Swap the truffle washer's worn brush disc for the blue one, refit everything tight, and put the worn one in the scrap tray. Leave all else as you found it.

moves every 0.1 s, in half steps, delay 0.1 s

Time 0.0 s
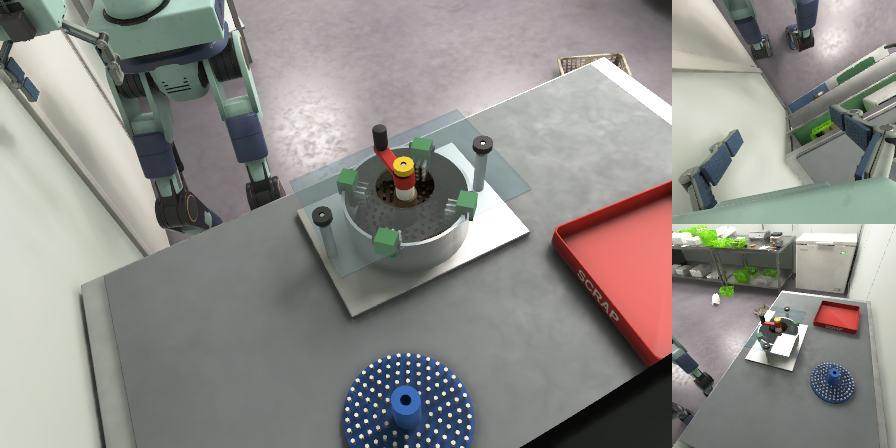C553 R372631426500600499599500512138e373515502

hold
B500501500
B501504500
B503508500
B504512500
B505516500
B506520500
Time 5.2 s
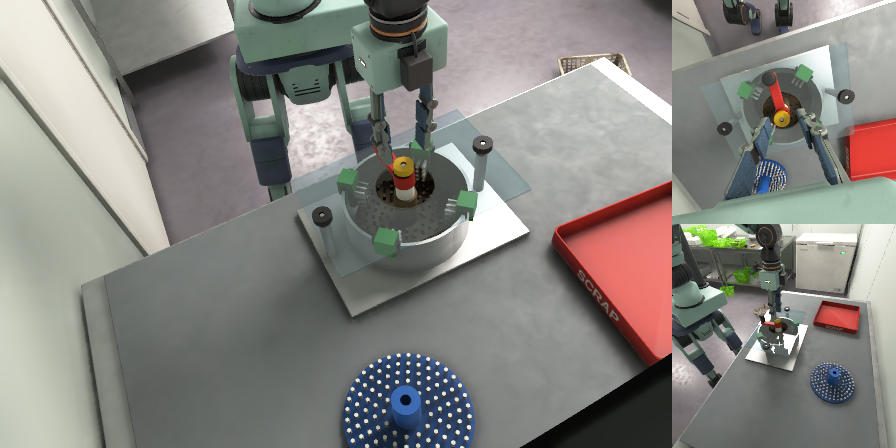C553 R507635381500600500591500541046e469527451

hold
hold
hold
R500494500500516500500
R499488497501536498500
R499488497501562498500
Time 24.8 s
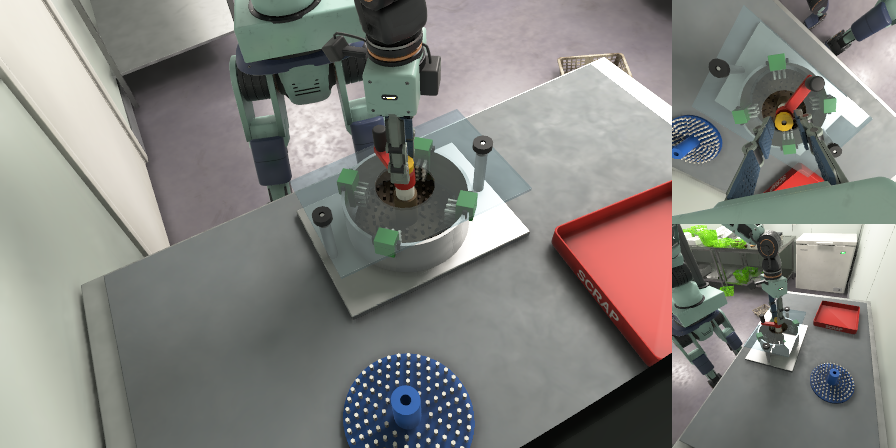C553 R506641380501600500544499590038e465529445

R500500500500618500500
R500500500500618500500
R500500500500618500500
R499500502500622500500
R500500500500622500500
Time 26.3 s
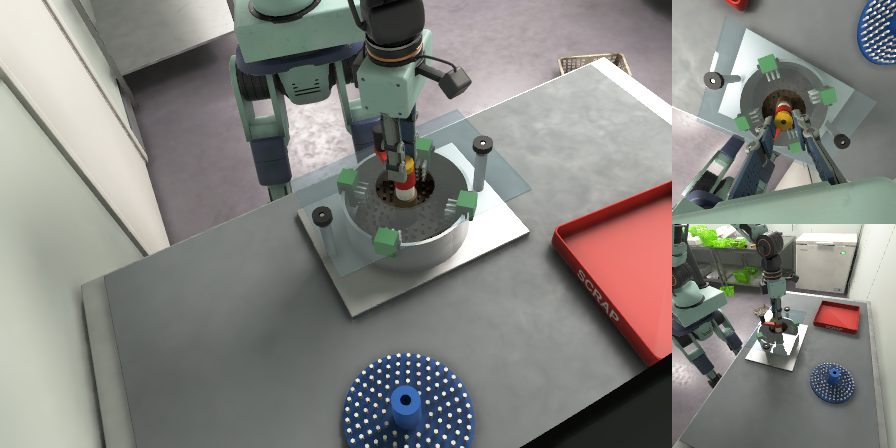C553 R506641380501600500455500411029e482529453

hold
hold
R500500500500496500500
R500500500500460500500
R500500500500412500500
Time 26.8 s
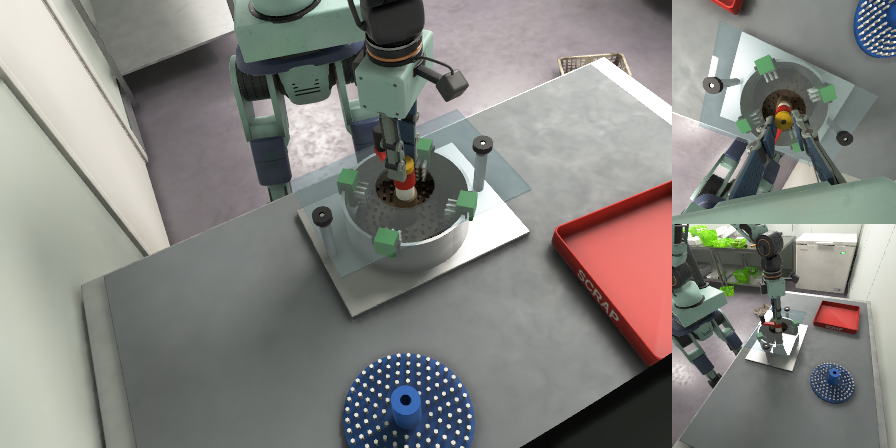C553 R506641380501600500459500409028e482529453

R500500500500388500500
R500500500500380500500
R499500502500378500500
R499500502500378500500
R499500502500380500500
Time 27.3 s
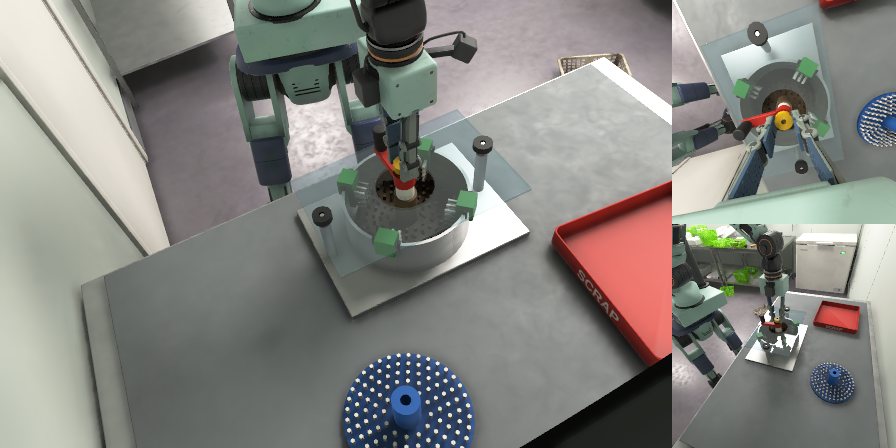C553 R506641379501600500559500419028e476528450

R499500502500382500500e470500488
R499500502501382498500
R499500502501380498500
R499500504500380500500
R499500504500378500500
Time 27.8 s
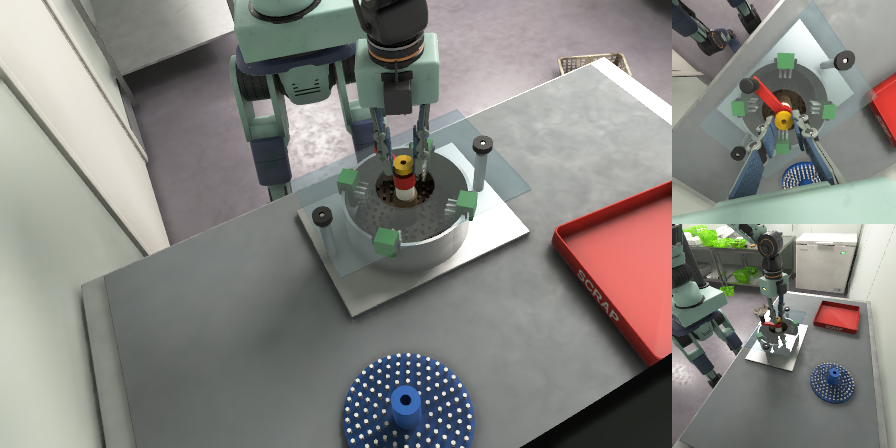C553 R506641379501600500599499517028e469528447

R497500503500380500500
R497500503502382501500
R497500501502380501500
R497500501502380501500
R497500501500380500500
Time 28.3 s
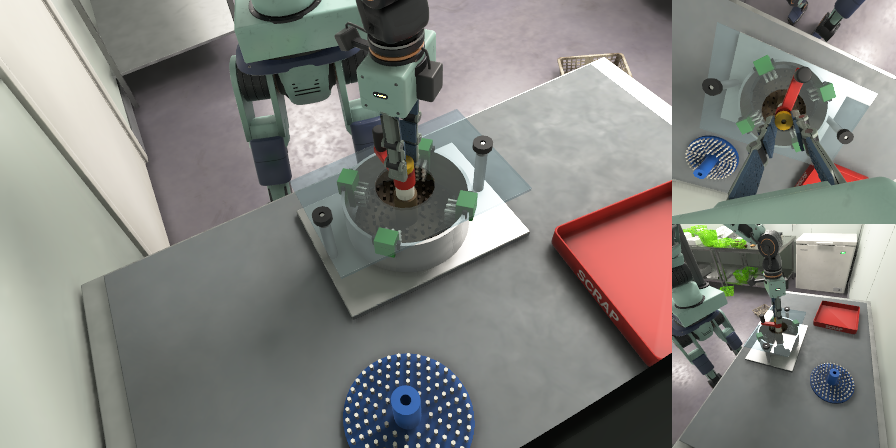C553 R506641379501600500527500596028e463529444

R497500501500380500500
R497500501500380500500
R498500499500382500500
R498500499500382500500
R498498499500380500500
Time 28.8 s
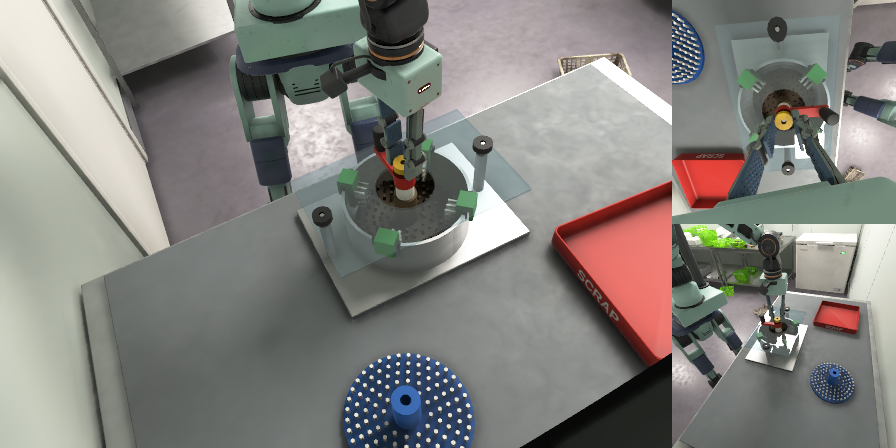C553 R506641380501600500425501566028e455531441

R498496499500380500500
R500496500500382500500
R501498498500422500500
R500500500500468500500
hold
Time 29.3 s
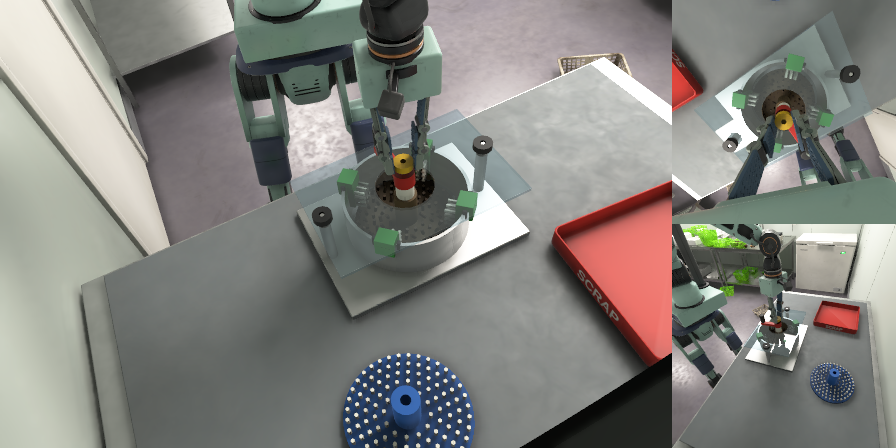C553 R506640380501600500402501481028e450534437

R500500500
hold
R503484499
R504464500500502500500
R516452502498512499500
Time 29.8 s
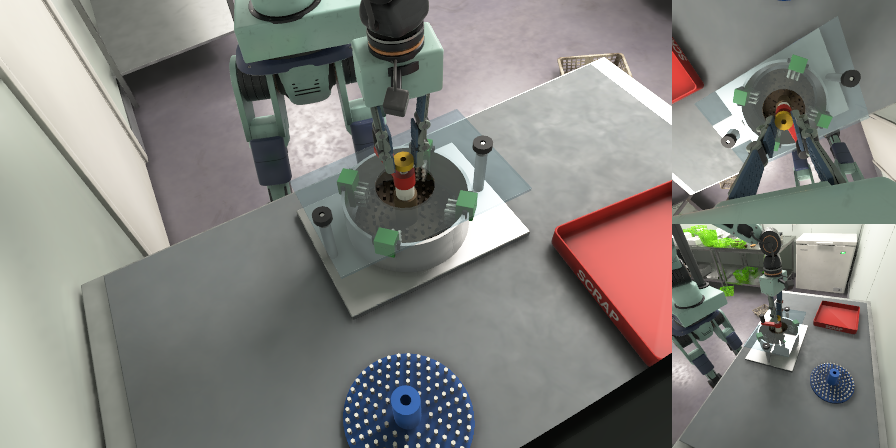C553 R506637380501600500402501481028e450533439

R533452504500526500500
R554472506502540501500
R571498504500552500500
R590522507500566500500
R606536510500578500500
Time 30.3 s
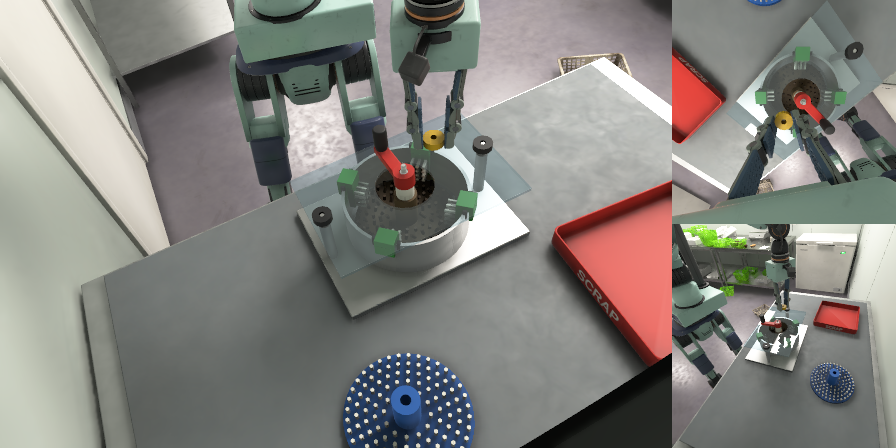C553 R522632381501600500403501523028e461534438

R611542512498584499500
R610542511498584499500
R597538510498576499500
R585538508498564499500
R562546505499548497500
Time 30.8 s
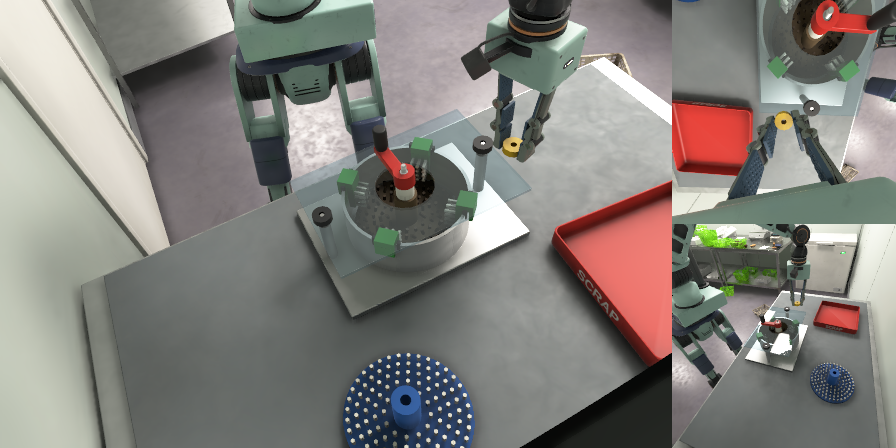C553 R550643384500600500442500581028e483544433

R542560504499532497500
R533580502499526497500
R535598503498528499500
R533596504500526500500
R526578504500520500500
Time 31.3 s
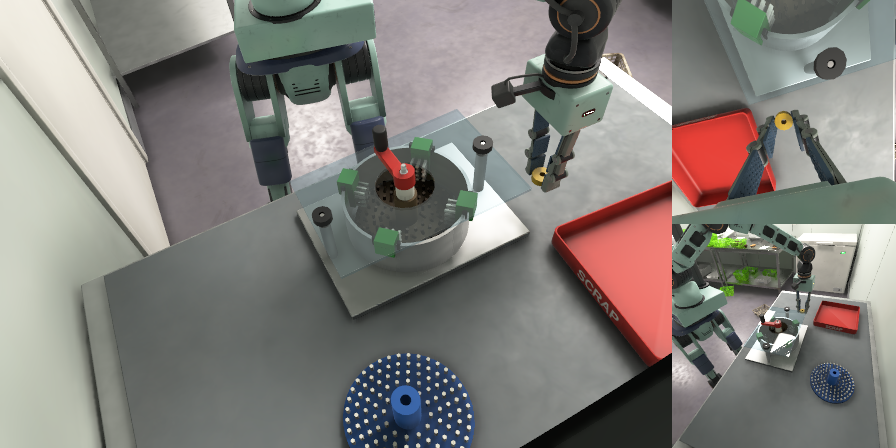C553 R560665385500600500466500594028e495556429

R514554501499512497500
R506538500
R502522501
R500514500500500500500
R500506500
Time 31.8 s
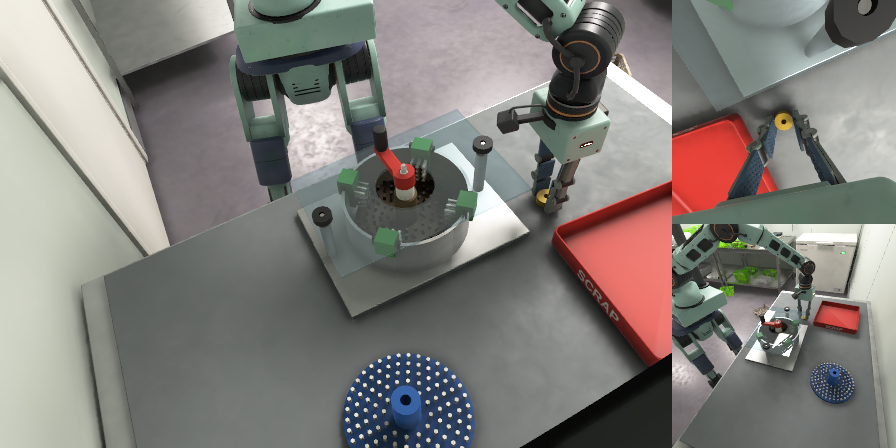C553 R562675386501600500472500596028e498561427

hold
hold
R500504500500500500516
hold
hold
hold
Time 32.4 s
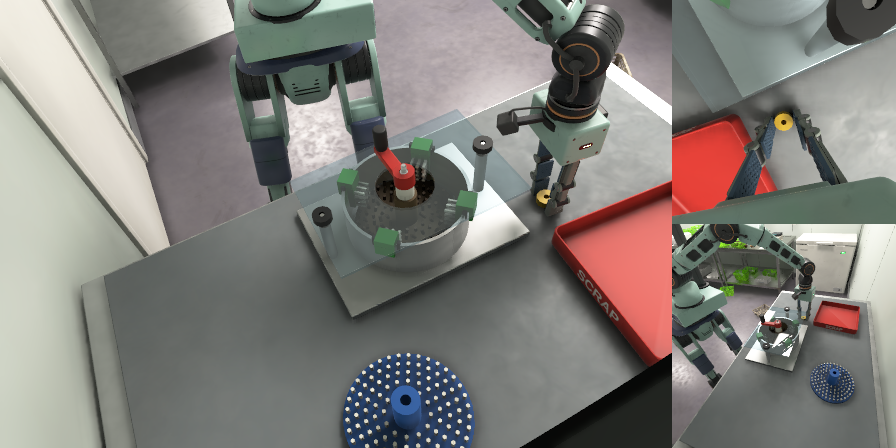C553 R562676386501600500472500596044e498561427

hold
hold
R498478499
R496454499500502500500
R488424497500510500500
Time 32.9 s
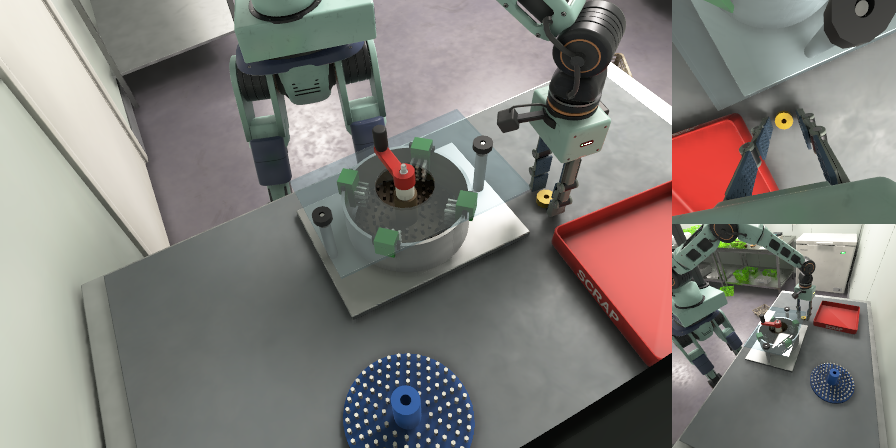C553 R562671385501600500472501596044e497558428

R477406498500518500500
R471398497500522500500
R467402498502524501500
R461424495501528503500
R452448496501536503503
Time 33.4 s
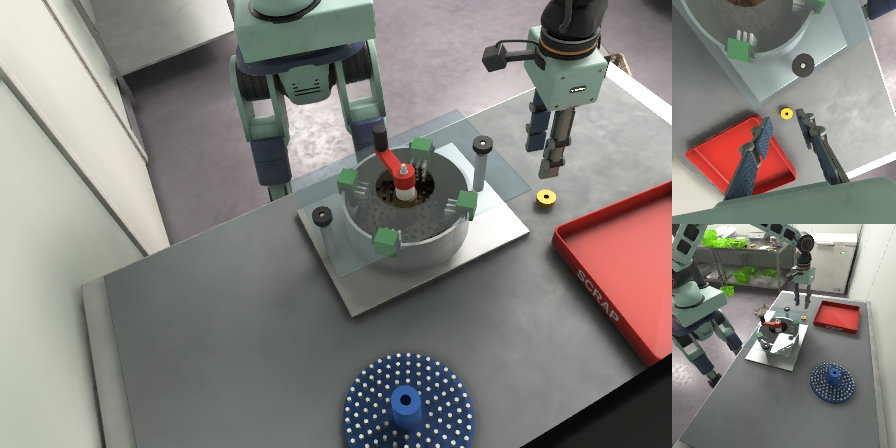C553 R554646384501600499493501600044e488544435

R429462494502554501500
R403466490500572500500
R389466488500582500500
R384468489502588501500
R386474489502586501500
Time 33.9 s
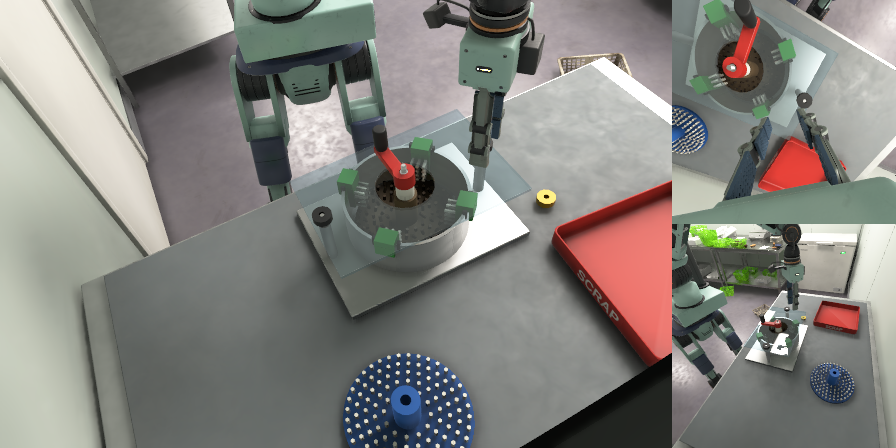C553 R528636382501600499556500583047e476532445

R390480489502582501500
R411496491502568501500
R436518494501550503500
R458542496501530503500
R477556498500516500500
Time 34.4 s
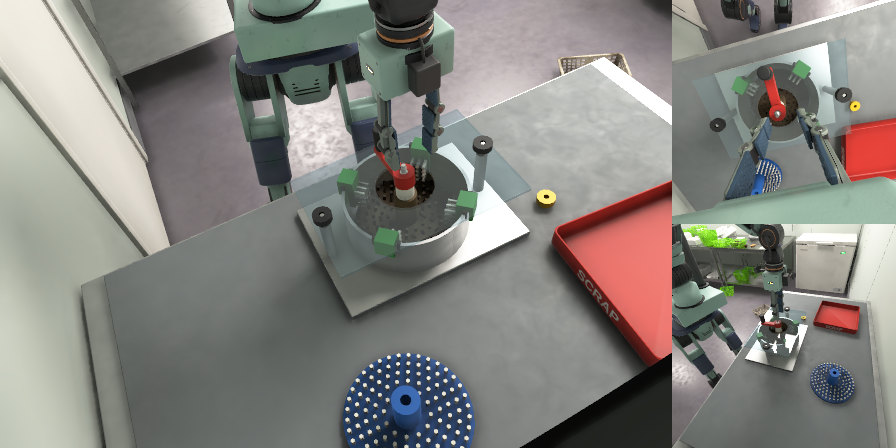C553 R507638380501600500592499540047e470528449

R490552498
R498538499
R502522501499500502500
R502514501499500502474
hold
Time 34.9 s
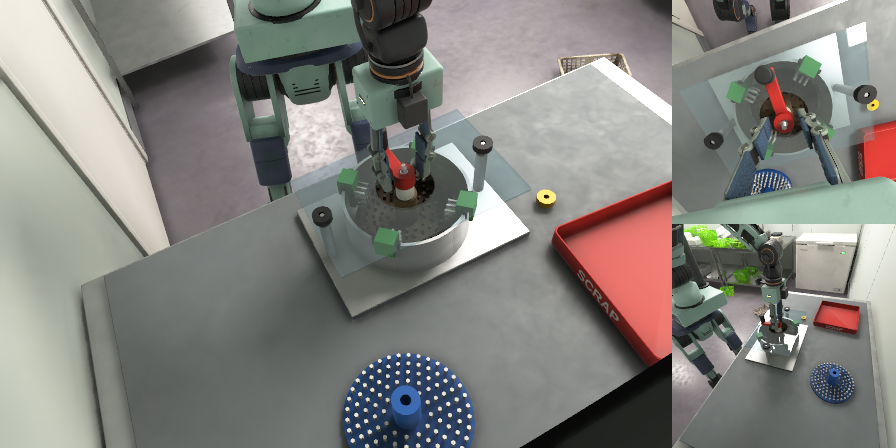C553 R506648380501600500593499537046e471530445

hold
hold
hold
hold
hold
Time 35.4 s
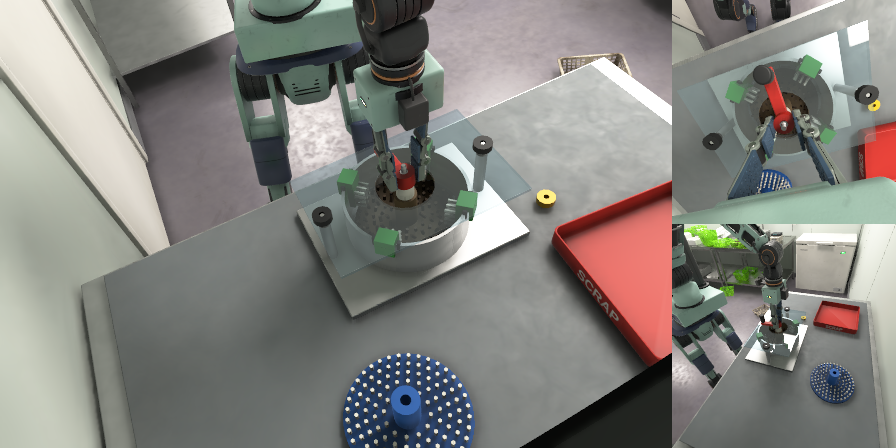C553 R506648379501600500593500537031e471530445

hold
R500480500
R500460500
R500444500
R504438501
R514438508
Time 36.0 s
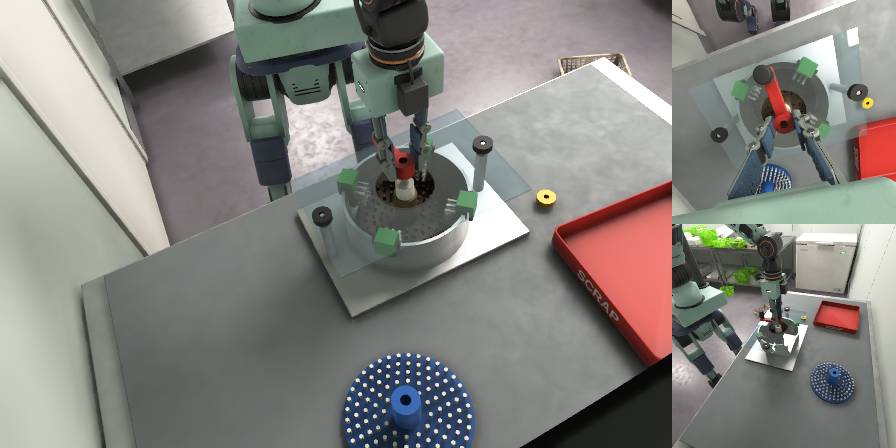C553 R506639379501600499593500537031e470527450

R531448514
R551472522
R569498532
R585518540
R598530545
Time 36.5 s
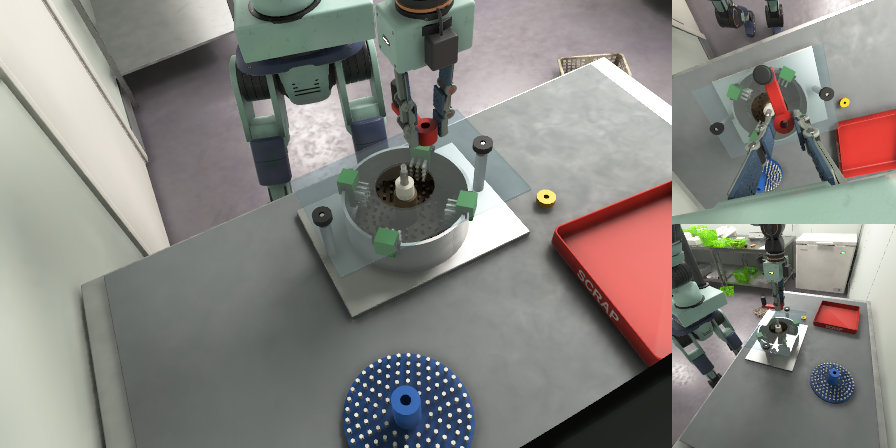C553 R519631386501600500593500537031e474527453

R604534547
R600534546
R586534543e537520489
R567536533
R546552520
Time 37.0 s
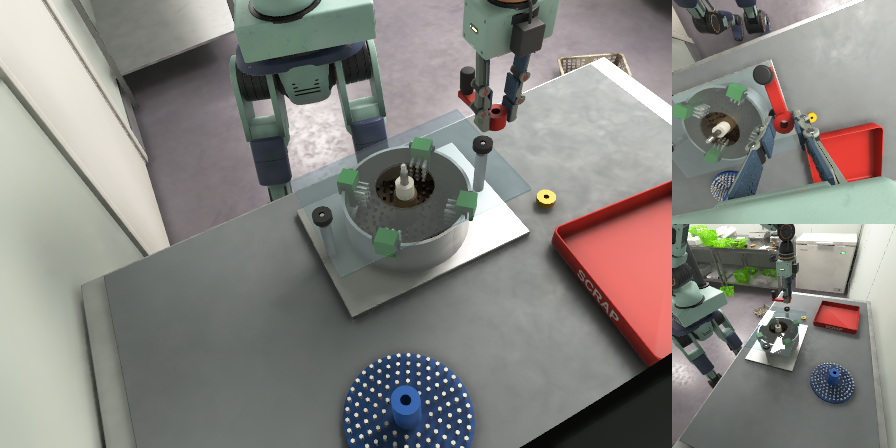C553 R544640398500600500593500537031e486532450

R531572514
R527596513501498498500
R527606513
R523598511
R518576509
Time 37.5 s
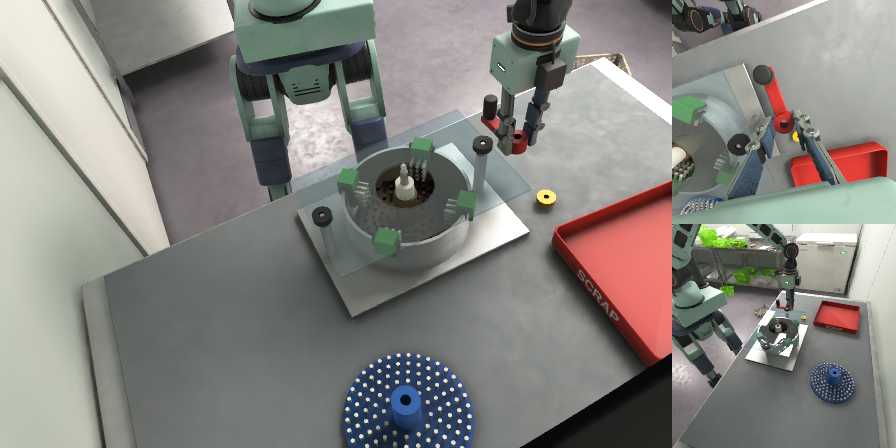C553 R553664402500600501593499537031e497542443

R510552506
R506534502
R500520500
R500512500
R497508501
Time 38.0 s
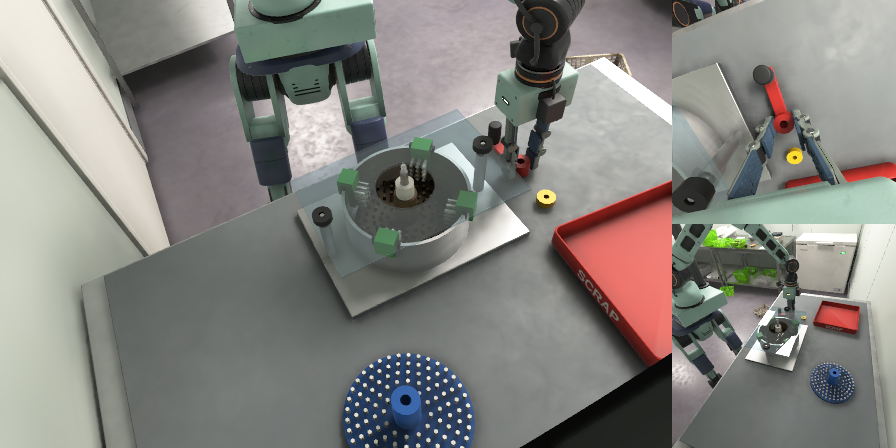C553 R555675403501600500593499537031e500547441

hold
hold
R500502500500500500516
hold
R500500500
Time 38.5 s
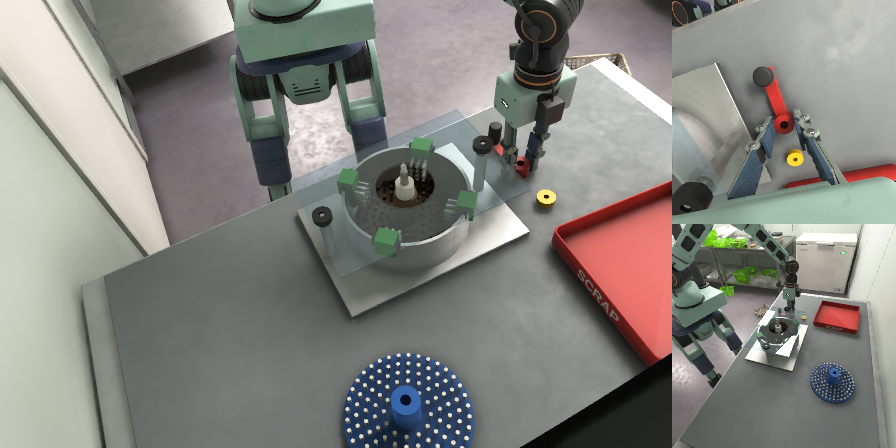C553 R555676403501600500593499537039e501547441

hold
hold
hold
R500478500
R500454500500502500500
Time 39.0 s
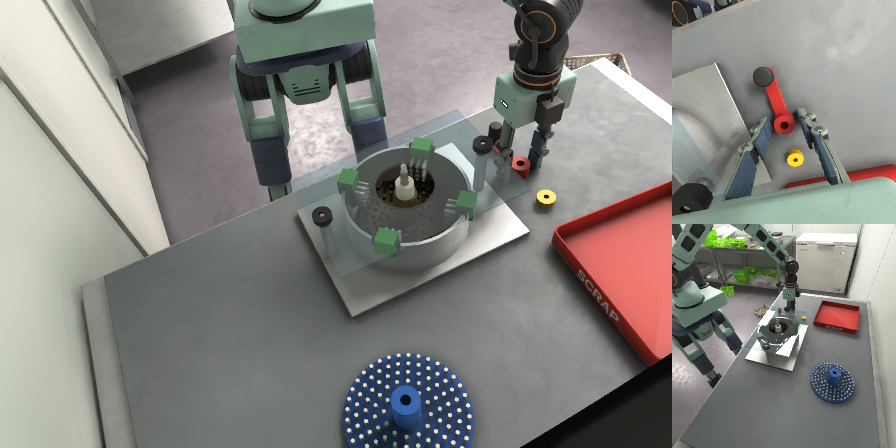C553 R555674403501600500593499537047e500546441

R496426499500510500500
R495408496500520500500
R491398494500532500500
R488404493500544500500
R482428491501558503500
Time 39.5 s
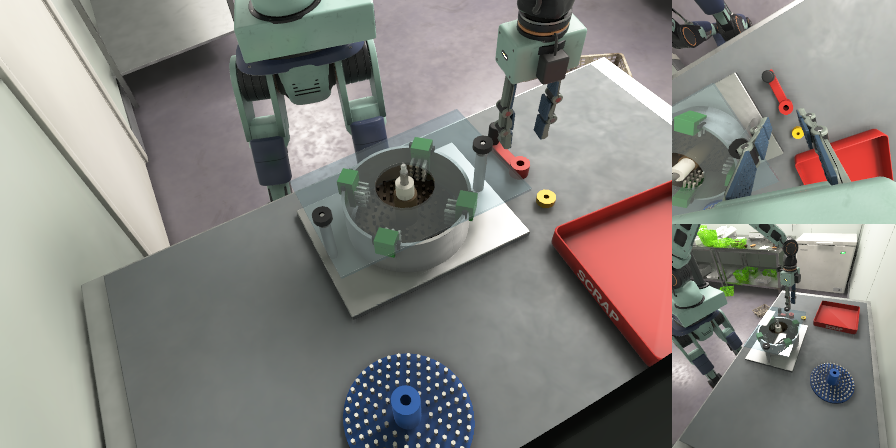C553 R553650402502600499599498514047e493535450

R478454489501574503497
R474472485502592501500
R469478486500602500500
R467482485500608500500
R467480485500610500500
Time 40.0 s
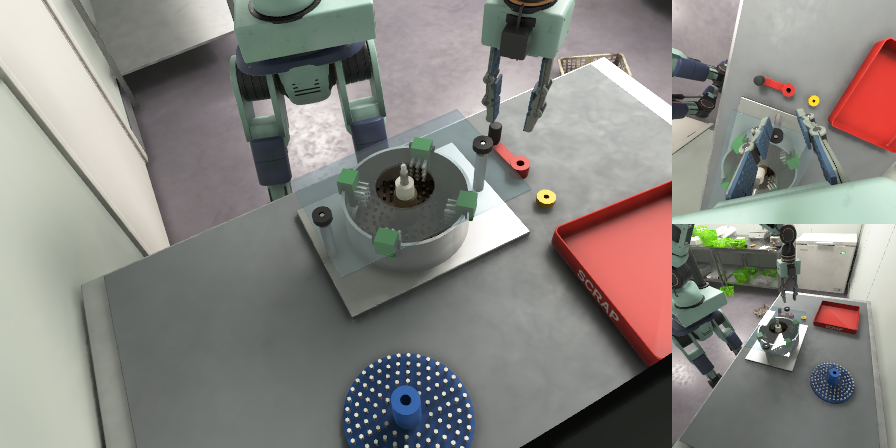C553 R546641398501600500575499434044e491531456

R468480483500610500500
R467482485500606500500
R471492486499592502500
R478506489499576502500
R486530492500552500500
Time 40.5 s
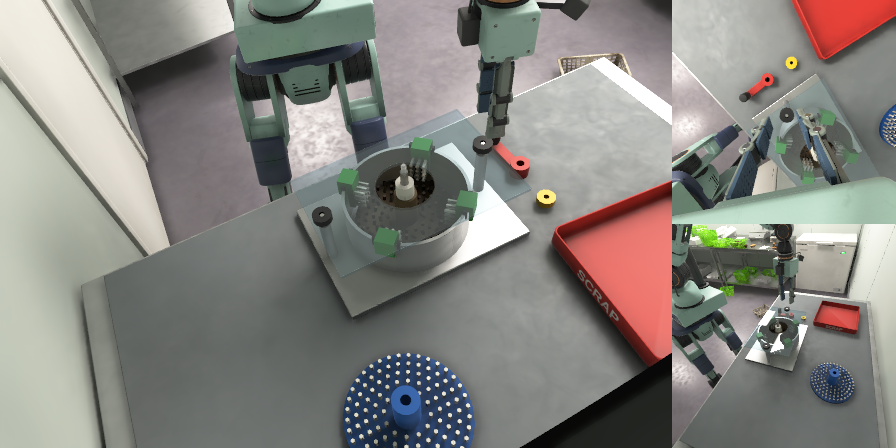C553 R538638395501600500495500400044e492530460

R491546494500532500500
R494546498500516500500
R500536500
R500524500500500500500
R500516500500500500476
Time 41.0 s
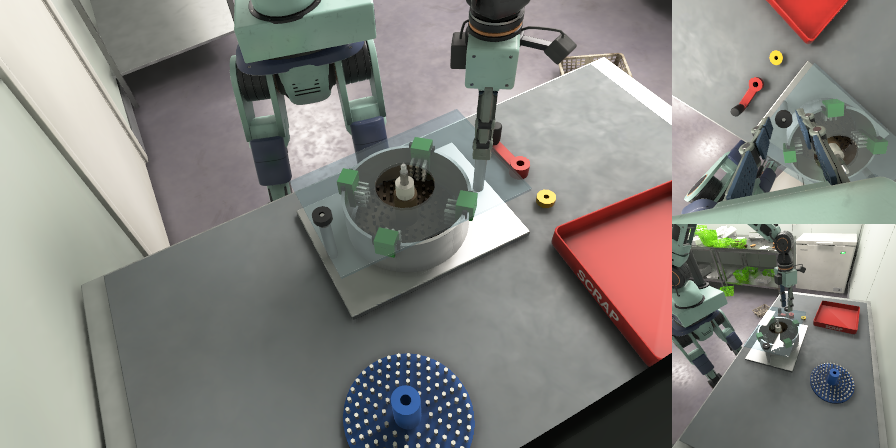C553 R537648394501600500479500402044e495533457

hold
hold
hold
hold
hold
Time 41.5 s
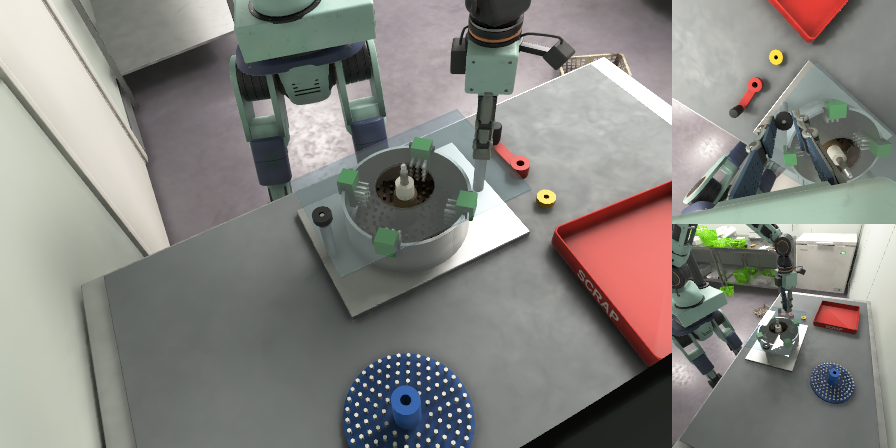C553 R537649394501600500479500402029e495533457

hold
hold
R500500500500450500500
R500500500500400500500
R500500500500380500500
R502500501500380500500
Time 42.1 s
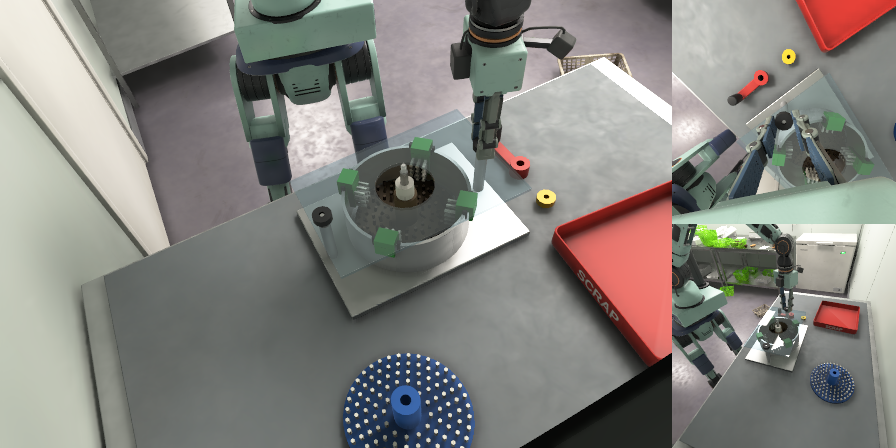C553 R537649394501600500526500404028e492533454

R502500501500382500500
R502500501500380500500
R502500501500380500500
R502500501500380500500
R502500501500380500500
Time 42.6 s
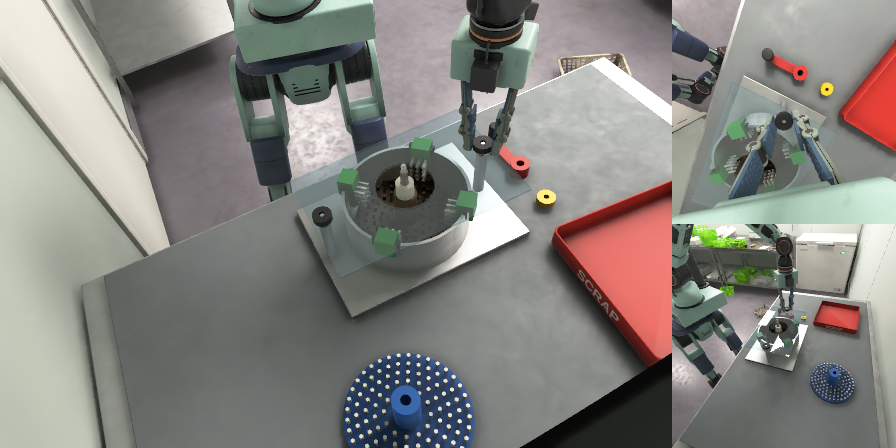C553 R537649394500600499598499481028e486532449

R502500501502380501500
R502500501502380501500
R504500501500378500500
R504500501500380500500
R504500501500380500500e472508474
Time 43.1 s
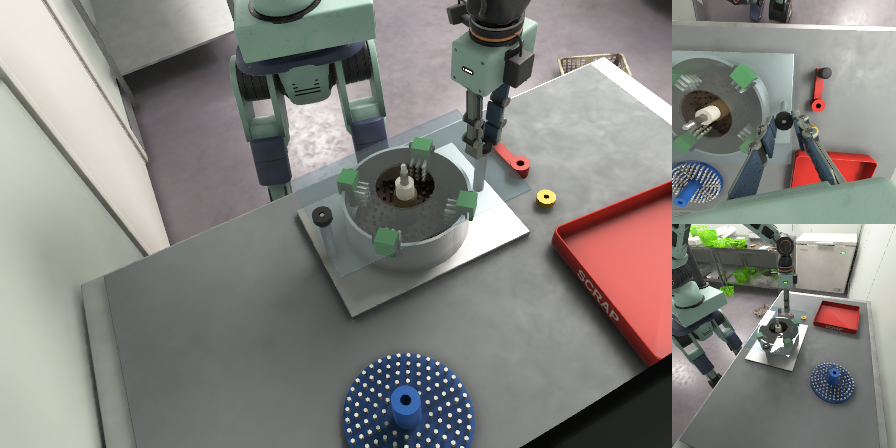C553 R537649394501600500559500581028e480534444

R504500501500380500500
R504500501500380500500
R504500501500380500500
R504500501501380498500
R504500501501380498500
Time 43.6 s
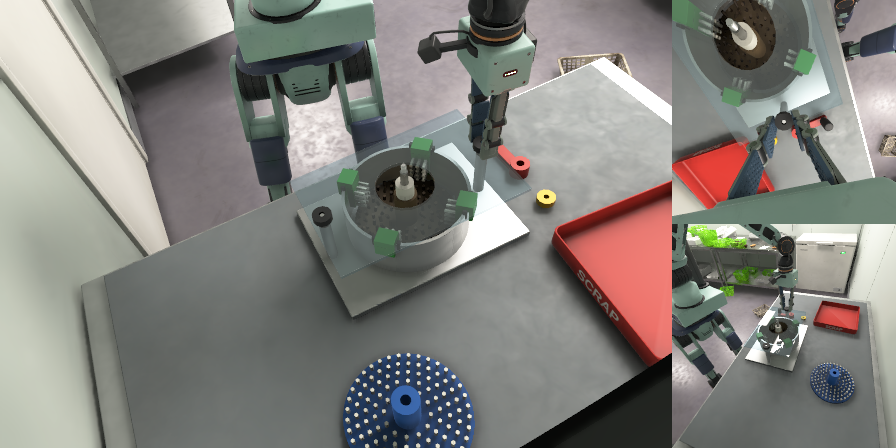C553 R536649394500600499452501588028e472536437

R504500501500382500500
R504500501500380500500
R504500501500386500510
R504500501503430499500
R504500501503474499500
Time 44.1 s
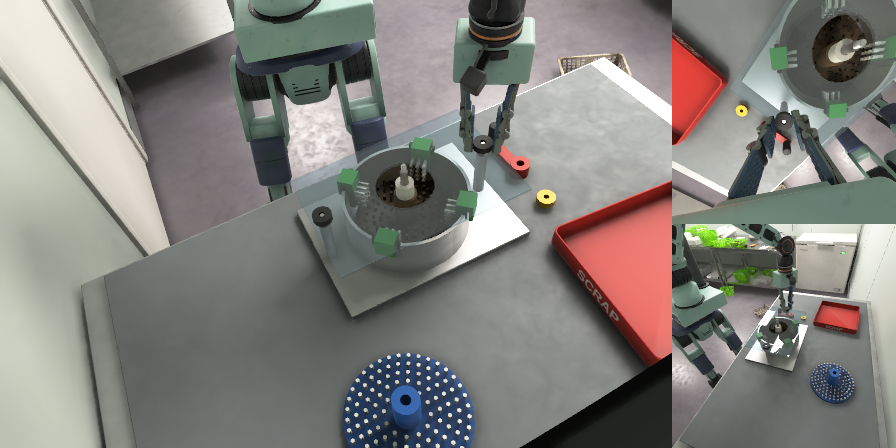C553 R537649394501600499400501502033e467540431

hold
R500500500500508500500
R500500500500550500500
R500500500500596500500
R498500499500618500500
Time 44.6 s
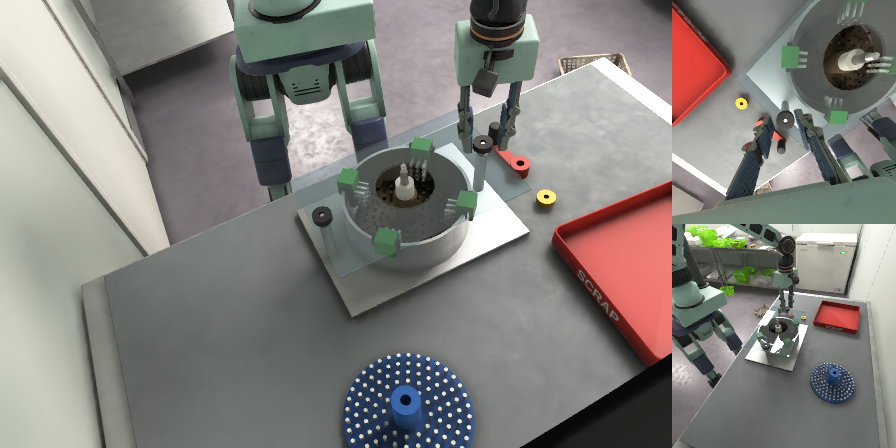C553 R537649394501600500403501523039e469538434

R498500499500620500500
R500500500500620500500
R500500500502620501500
R500500500500620500500
R498500499500618500500
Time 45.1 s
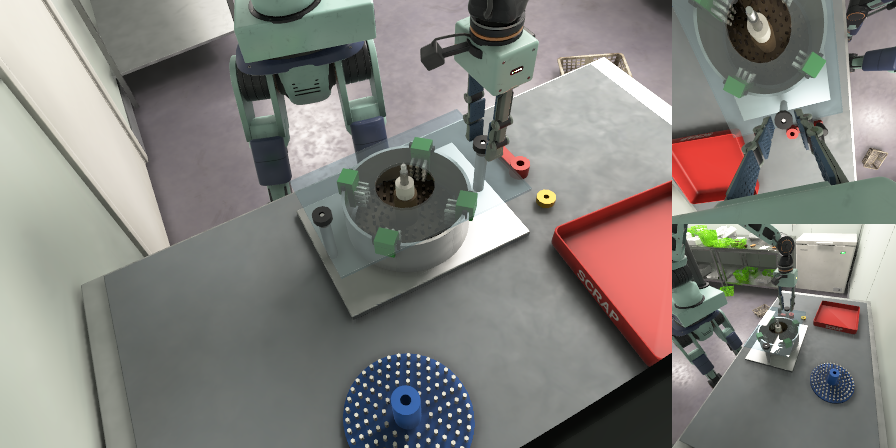C553 R537649394501600500478500598039e476535440

R500500500500620500500
R500500500500618500500
R500500500500618500500
R500500500500620500500
R500500500500618500500
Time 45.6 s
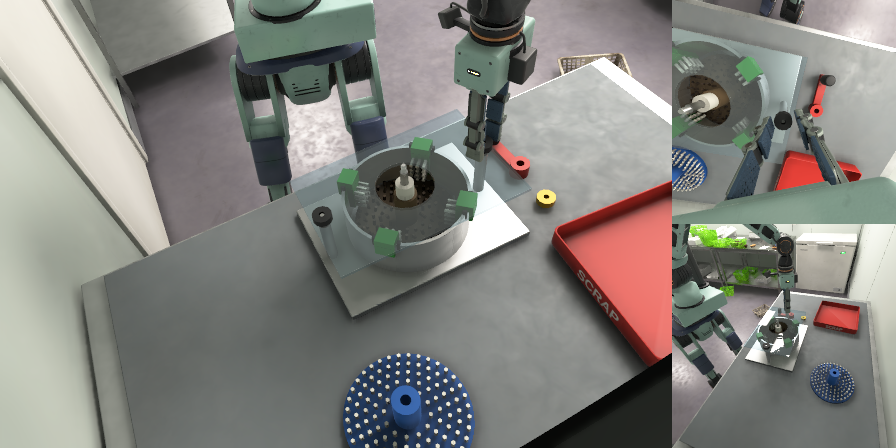C553 R537649394501600500579499562039e483533446

R500500500500620500500
R497500501500620500500
R498500499500620500500e516500513
R500500500500620500500
R500500500500620500500
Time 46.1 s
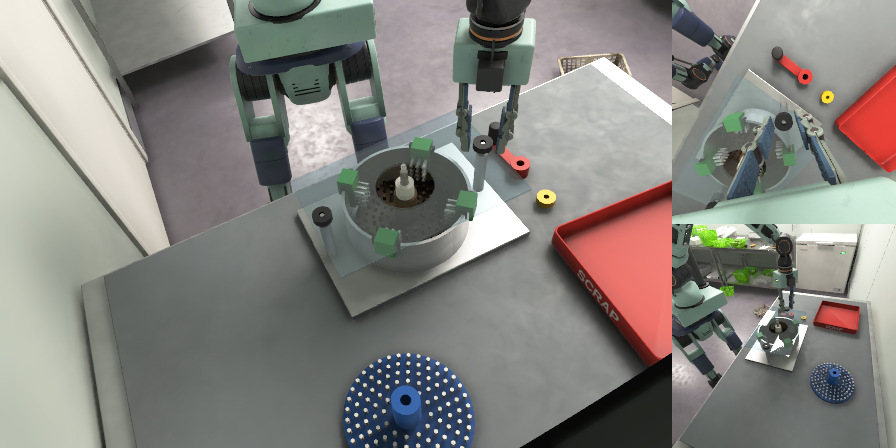C553 R537649394501600500590499456039e488532451

R500500500500620500500
R500500500500618500500
R500500500500618500500
R500500500500610500481
R500500500500570500500
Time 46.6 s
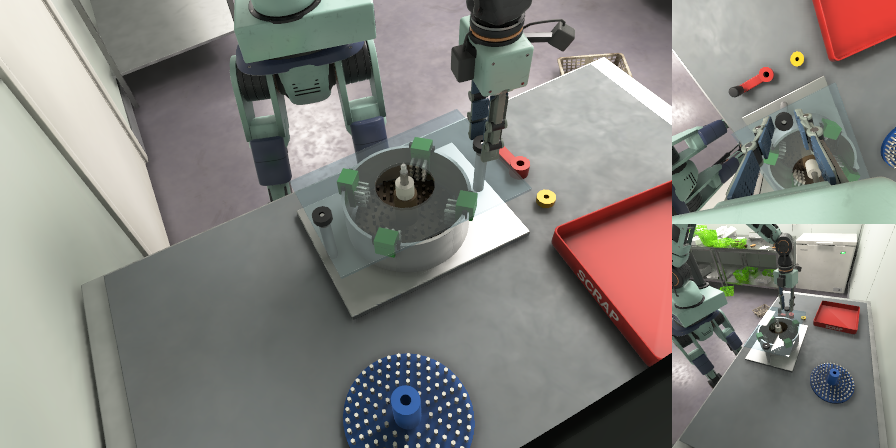C553 R537649394501600500500500400039e494533456

R500500500500526500500
hold
hold
hold
R499500502500492500500
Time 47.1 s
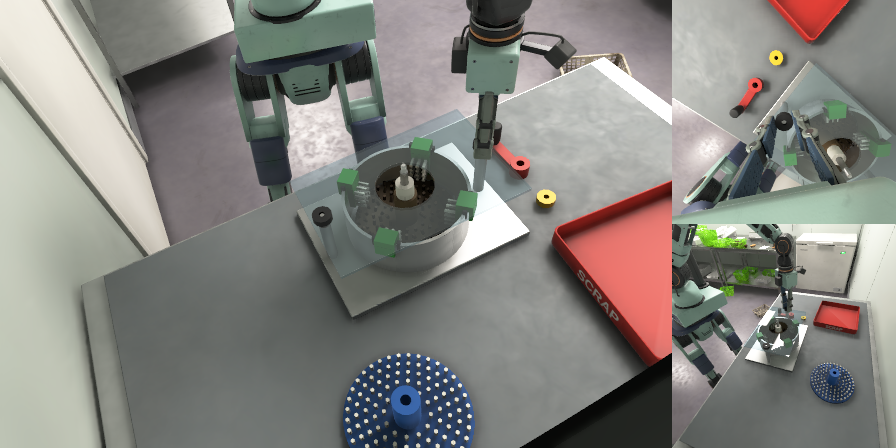C553 R537649394501600500479500402029e495533456

R499500502500450500500
R499500502500404500500
R500500500500384500500
R500500500500382500500
R500500500500382500500
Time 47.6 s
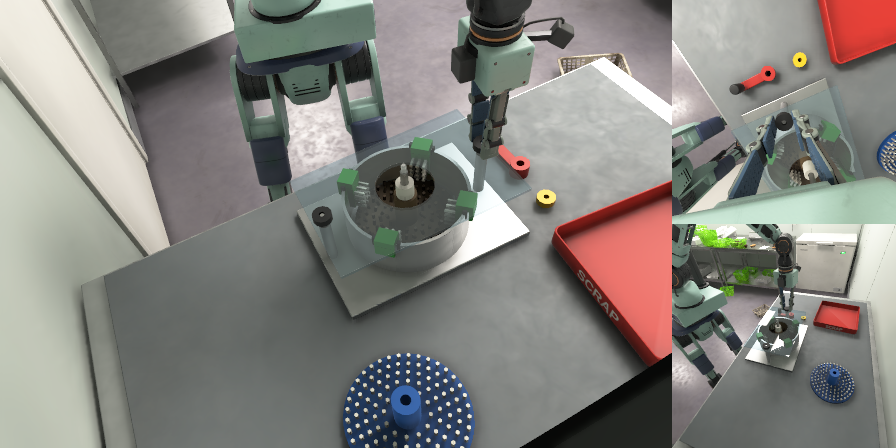C553 R537649394501600500547500412029e491533453

R500500500500380500500
R500500500500378500500
R500500500500380500500
R503500499500380500500
R503500499500382500500
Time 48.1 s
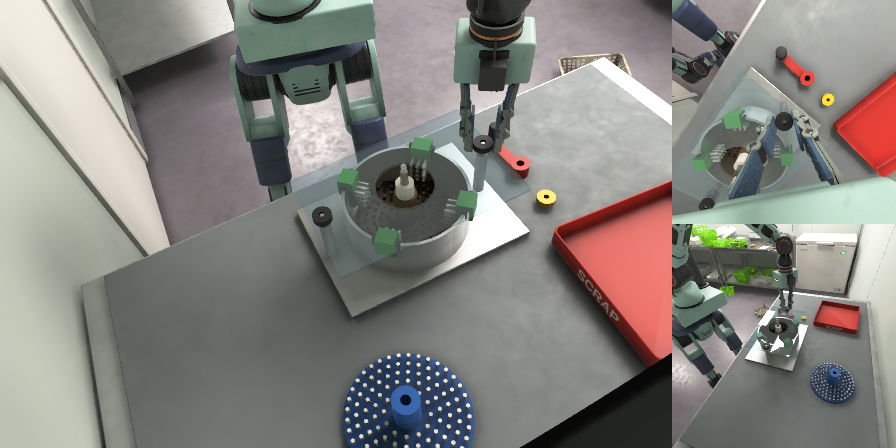C553 R537649394501600500600499505029e484533448

R503500499500382500500
R503500499500380500500
R503500499500378500500
R504500500500380500500
R504500500500380500500
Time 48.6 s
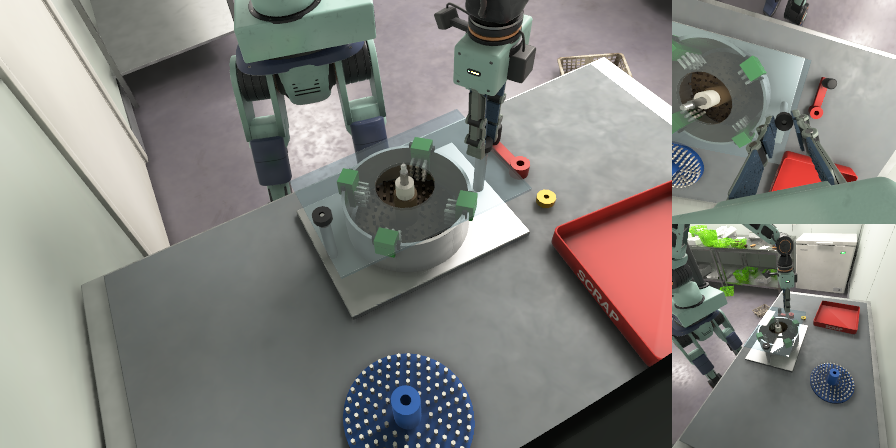C553 R536649394501600500539500592029e478534443

R504500500500380500500
R504500500500380500500
R506500502500378500500
R506500502501380498500e471516471
R506500502501382498500
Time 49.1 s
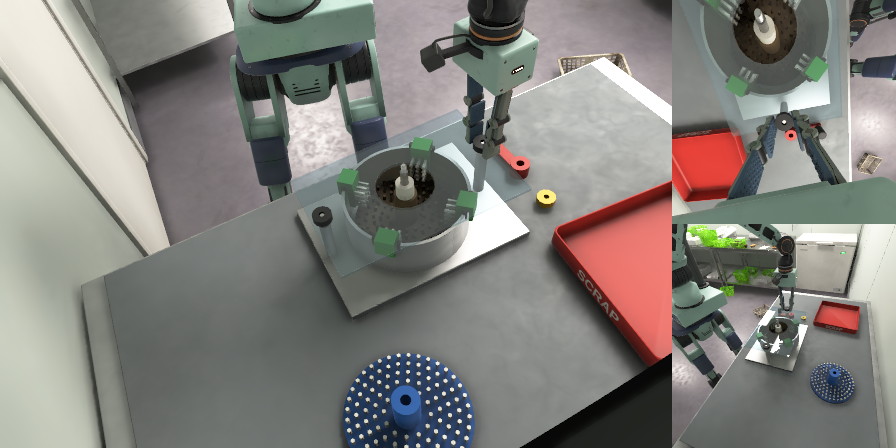C553 R536649394500600499434501575029e471537436

R506500502501382498500
R506500502500386500500
R506500502500430500500
hold
R504500501503496499500
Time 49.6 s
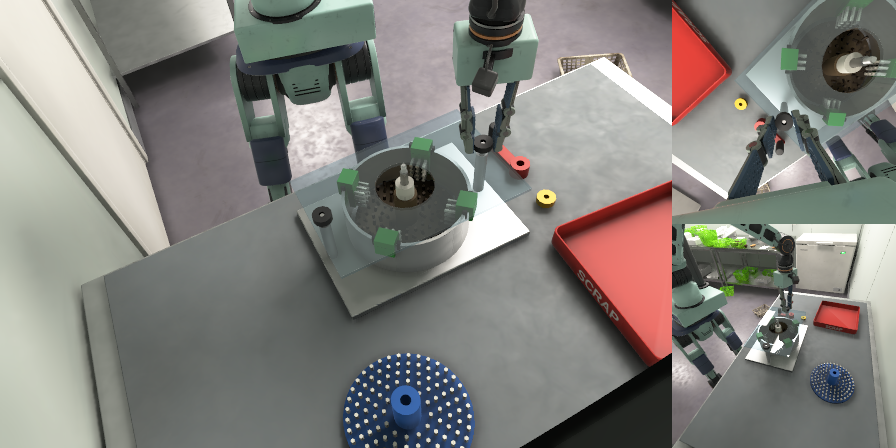C553 R536649394501600499400501499029e466540432

hold
hold
R506500502500502500510
R506500502500502500509
hold
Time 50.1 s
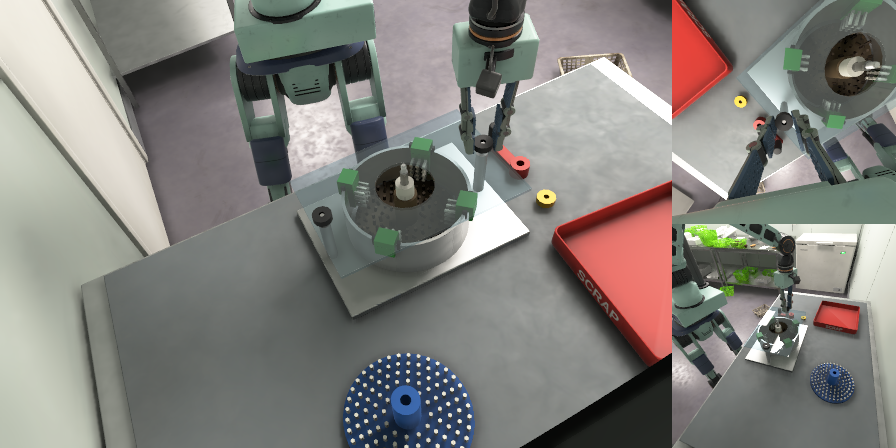C553 R537649394501600500400501498031e466540431

hold
R497502501500508500500
R497502501500550500500
R497500501500594500500
R498498499500614500500
